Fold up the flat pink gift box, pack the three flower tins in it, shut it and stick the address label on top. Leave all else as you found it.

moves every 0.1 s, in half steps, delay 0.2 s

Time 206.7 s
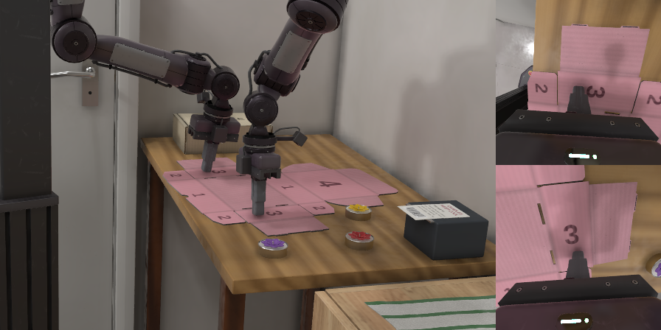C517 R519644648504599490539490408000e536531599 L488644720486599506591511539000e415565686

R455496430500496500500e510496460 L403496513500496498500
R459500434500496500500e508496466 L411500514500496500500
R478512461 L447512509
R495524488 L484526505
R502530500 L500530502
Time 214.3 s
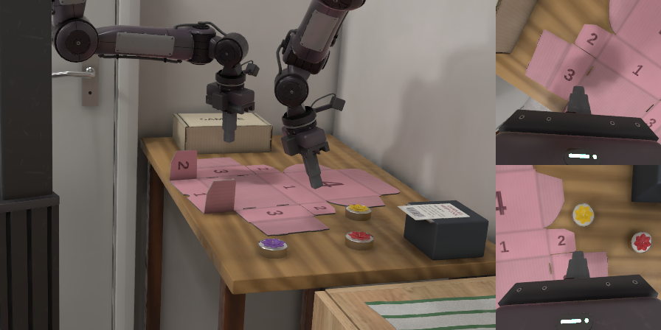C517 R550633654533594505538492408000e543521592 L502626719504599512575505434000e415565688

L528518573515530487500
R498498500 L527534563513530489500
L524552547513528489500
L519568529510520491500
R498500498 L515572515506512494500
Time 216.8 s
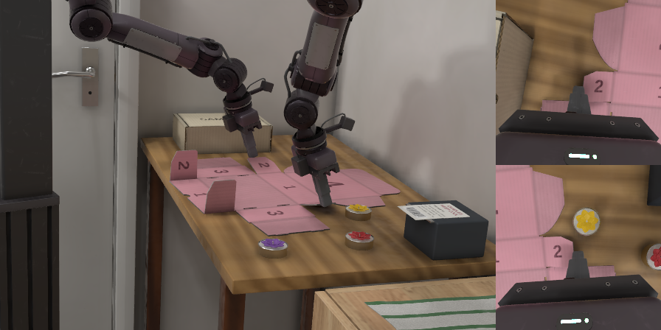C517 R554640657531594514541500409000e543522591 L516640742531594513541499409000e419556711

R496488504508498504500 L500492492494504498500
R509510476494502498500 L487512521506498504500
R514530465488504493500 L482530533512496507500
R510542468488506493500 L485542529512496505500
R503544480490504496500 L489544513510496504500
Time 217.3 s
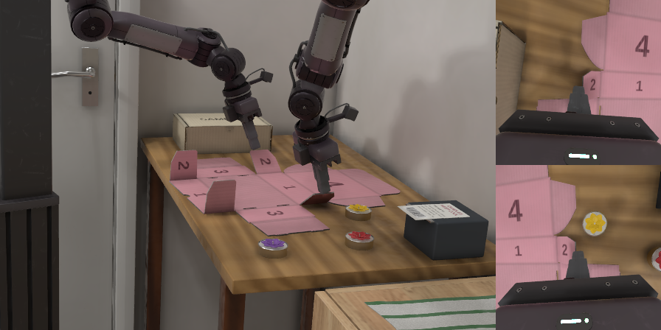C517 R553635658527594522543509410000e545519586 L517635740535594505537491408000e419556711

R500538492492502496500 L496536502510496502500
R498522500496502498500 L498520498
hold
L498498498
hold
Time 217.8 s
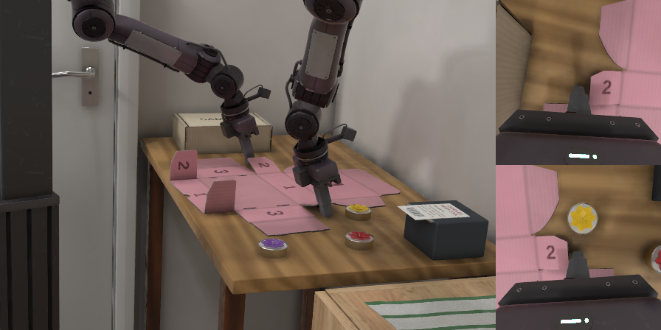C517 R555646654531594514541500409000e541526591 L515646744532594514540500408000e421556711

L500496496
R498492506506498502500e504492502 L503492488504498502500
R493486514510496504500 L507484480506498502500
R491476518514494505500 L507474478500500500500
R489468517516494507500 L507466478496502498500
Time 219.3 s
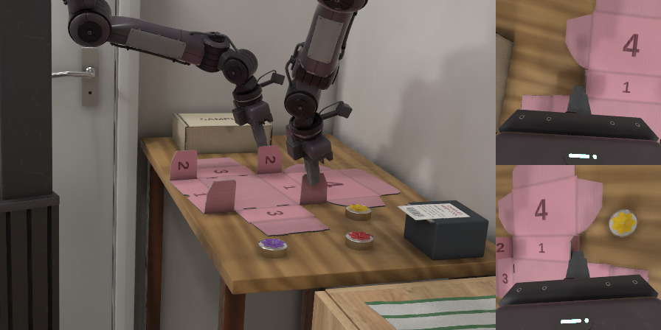C517 R547634672519591537547525415000e544520588 L523633726531594514541500409000e420559706

R482524539508498502500 L516524461
R482532533 L514532467
R487536521 L507534476
R492532510 L503532488
R496524502 L500524494
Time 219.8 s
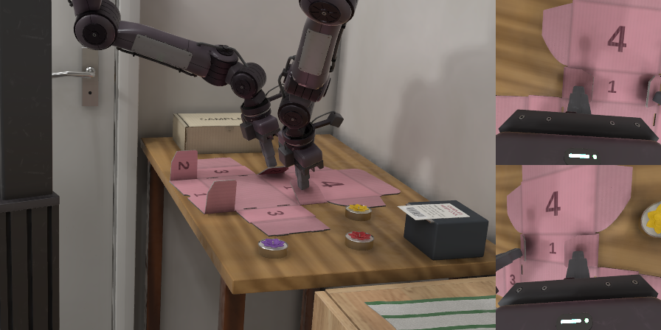C517 R543641682516589542548530418000e540527595 L527640716531594514541500409000e424560703

R498514498 L498514498
R500510496
hold
hold
R500472496e514478497 L498468498e494498510
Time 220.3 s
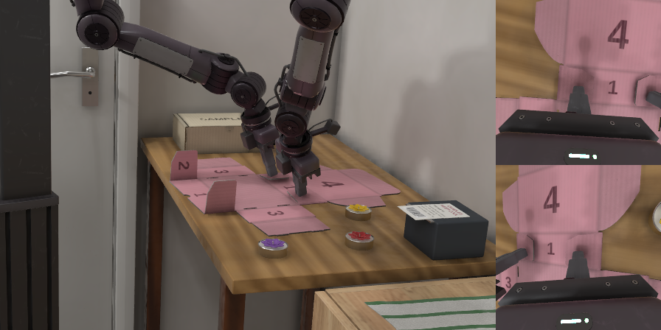C517 R543644683517589543548531418000e537530598 L528644715532594514541500409000e427559702

R498436496 L498432498
R494408498496500502500 L494412494498500504500
R481408487488500503500 L479420485496500510540
R455434470482502503500 L455452472495500512540
R434466451478504505500 L436494459495500514540
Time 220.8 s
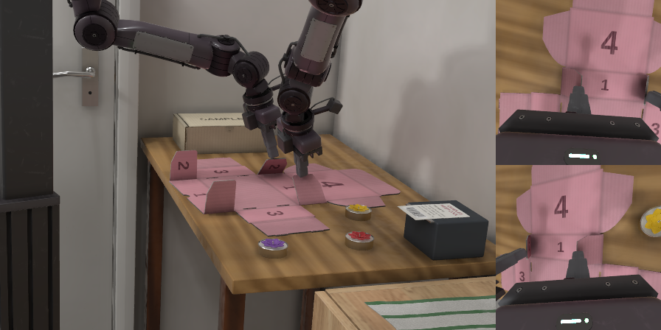C517 R542630682515590540548529417000e542523595 L527630714529595513541499409000e424560703

R439488433476504507500e504490500 L432528457495500514540
R458500416476504507500 L440548461493500514540
R485506405476504505500 L453568474493500514540
R507506402476504505500 L469576482495500512538
R523504403476502507500 L484556491498500506500
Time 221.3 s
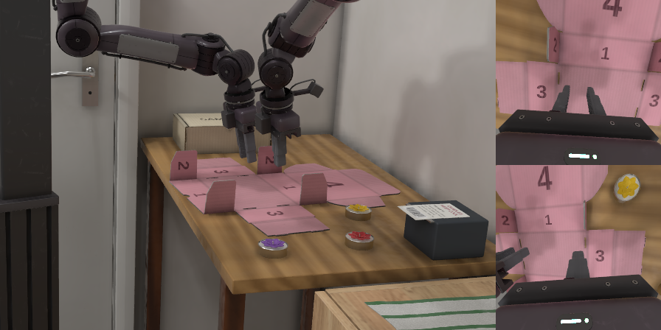C517 R529624665511597520544513411000e545517592 L511635704517598507541500409039e416563696

R529504403478502507500 L494534498
R529508405478504507500 L496526500500500500500
R528516409478504505500e503490482 L496526500
R528534419482502505500 L496524500
R525556433488502503500
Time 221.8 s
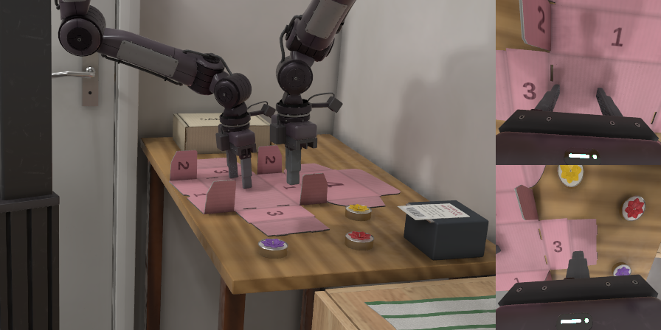C517 R535626639506600499541496409000e547514581 L509646703513599506541500409070e418563697

R520578455
R513582477498500500500
R504552490
hold
hold
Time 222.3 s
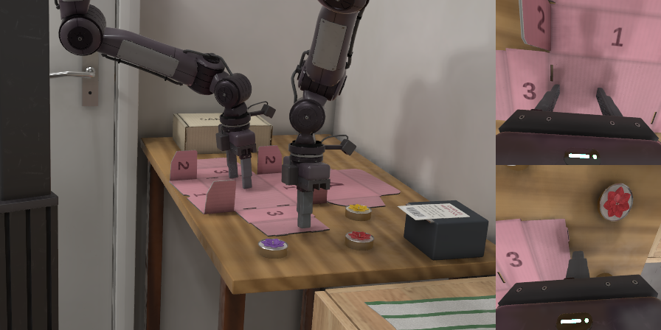C517 R540644624504599490540490409000e544520580 L509646703513599506541500409070e419562697

R500498502
hold
hold
R500500504
R502500506
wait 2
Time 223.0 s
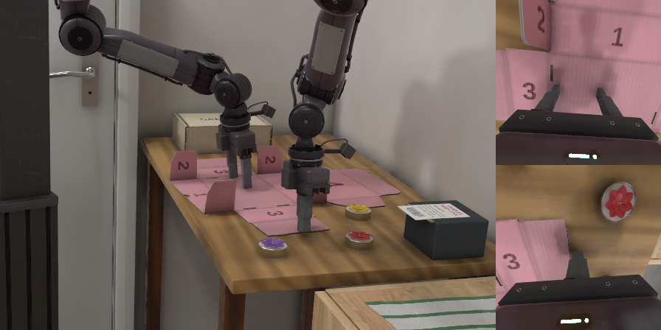C517 R540644625504599491540490409000e544521581 L509646703513599506541500409070e419562697

hold
R496508502504500502500
R496516502506500502500
R496514504504500502500
R496506508
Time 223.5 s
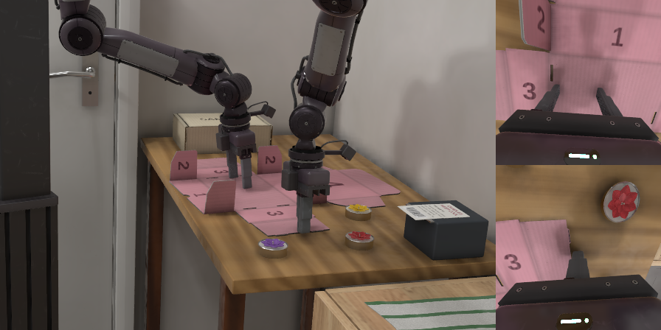C517 R540646625503600492540492409000e544521580 L509646703513599506541500409070e419562697

R496502510
R496500510
R496492510502500500500
R498482508506500502500
R495474512510500504500
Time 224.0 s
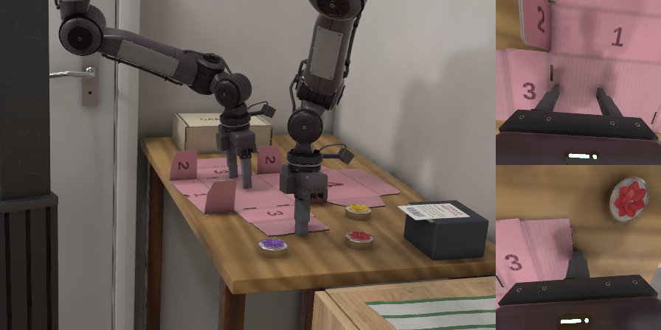C517 R539647626503600493540493409000e543523581 L509646703513599506541500409070e419562697

R493468514516500507500
R491468518521500511500
R491470522525500511500
R489472527525498511500
R487474529523498511500
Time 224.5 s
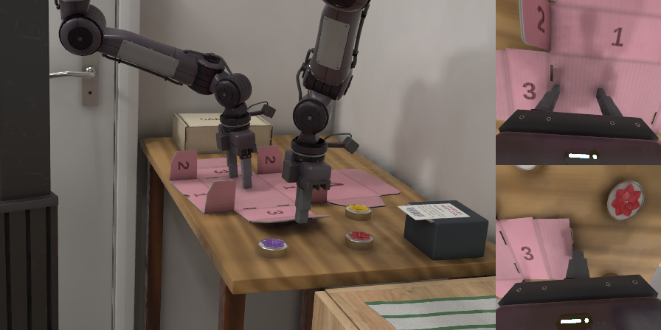C517 R539640628497600506540507409000e545518572 L509646703513599506541500409070e419562697

R486478531520500509500
R489482529516500507500
R489484527510500504500
R491486520
R500496498496500498500e504494506
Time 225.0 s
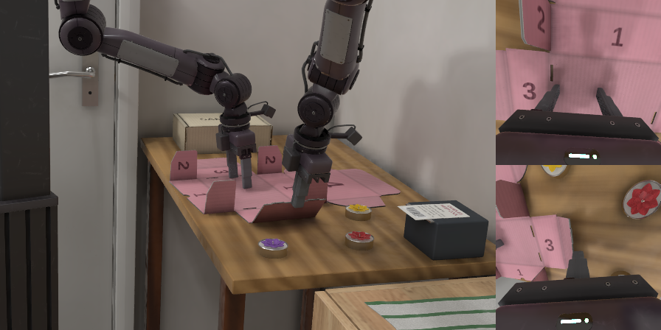C517 R537634633490597523539525411000e544515563 L509646703513599506541500409070e419562697

R511514475490500496500e504496508
R516532465482500493500
R516542465478500491500
R509548476478500491500
R504546490482500491500
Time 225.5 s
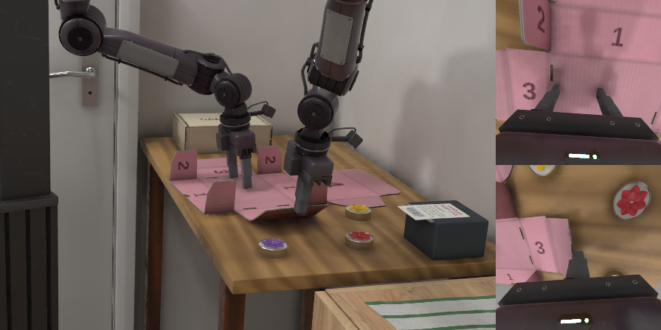C517 R539637628494599514540515409000e545515566 L509646703513599506541500409070e419562697

R500528498490500496500
hold
R500500500
hold
hold
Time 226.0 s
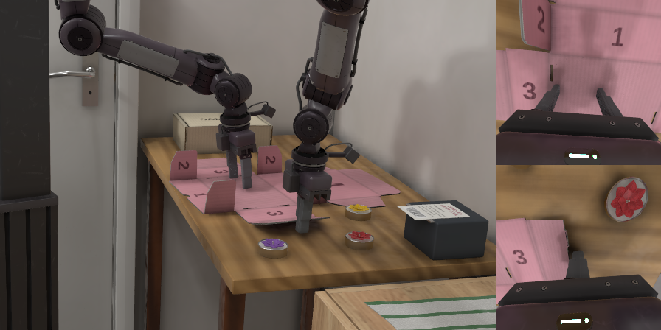C517 R540645626498600503540504408000e544520573 L509646703513599506541500409070e419562697

hold
R498498506502500500500
R497494512508500502500
R497484516516500503500
R497470520522500501500
R497456528524502499500
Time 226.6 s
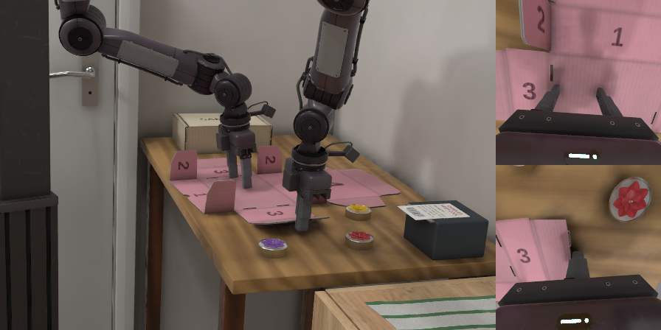C517 R539644627497600508540508409000e544520572 L509646703513599506541500409070e419562697

R494446538524502497500
R490438550520502495500
R485436557514504491500
R485440565511506485500
R483448567509506480500e509494524
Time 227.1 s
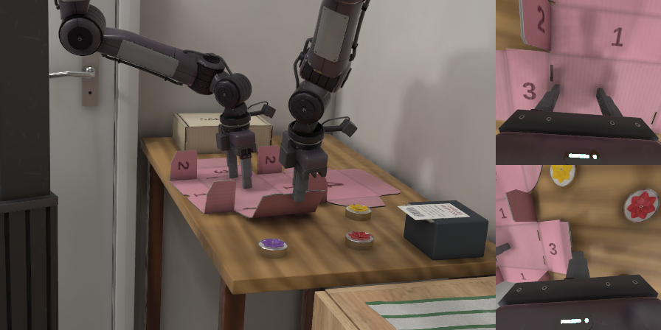C517 R537630636500596528539525412000e544514561 L509646703513599506541500409070e419562697

R481462563507504486500
R479476557502502494500
R479484553
R477488553
R471496567502500502500
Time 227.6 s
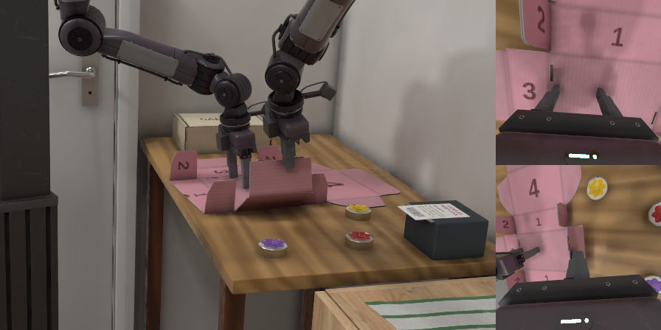C517 R532619652512594533539526412000e546513567 L509646703513599506541500409070e419563697

R470498577500500502540
R497468560488498505540
R526436535478504509540e509464565 L496516498
R527450513485542517540e504478536 L498478498
R510482502499582522540 L496434494500500498460
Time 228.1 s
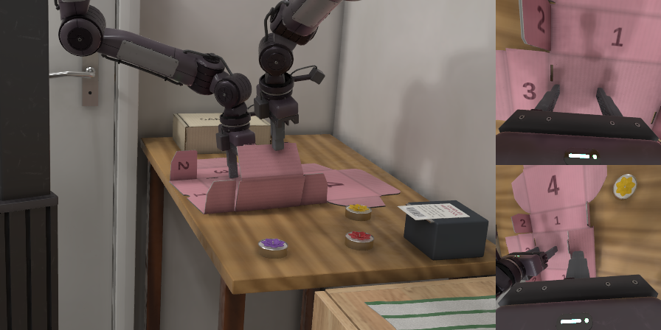C517 R528613668509596528538523411005e546516583 L509646703513599506541500409070e419563697

R498496492505602524540 L487402481502500496460
R494496492507606522540 L464406464502500498460
R494498494509604522529 L447430447502500498500
R504502500507598522500e490524496 L435456435502500498460
R539508512497572516500 L434474425500500498460
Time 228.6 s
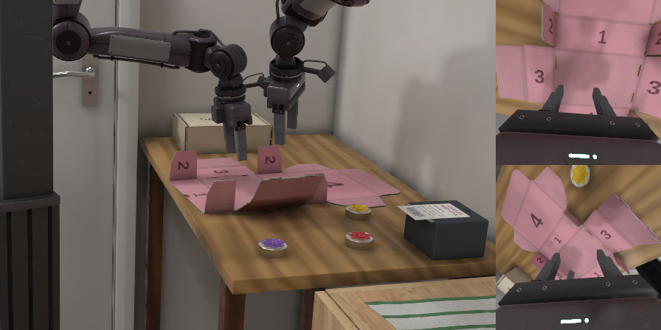C517 R531608669507597522457523413077e545518585 L504627698515599506541500409047e411565690

R571518524487542511500 L438484419500500498500
R575538524482528509500 L450492411502500498500
R559558517482524509500 L461498406
R536576508484524507500 L473504399500500498500
R516588501486524507500 L483510393
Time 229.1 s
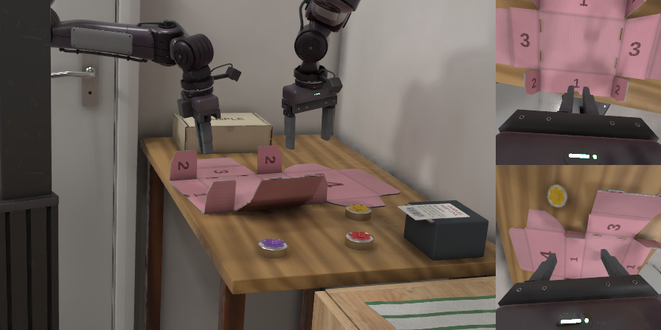C517 R545615673504599511416509446084e543522593 L488622675517598508541500409009e394562689

R504594498490516506500 L491522395500500498500
R500588498494508502500 L497540406
R500552496 L505568432500502498500e573500514
R500514498 L510584460e566498509
L507556484500500498500e534500502
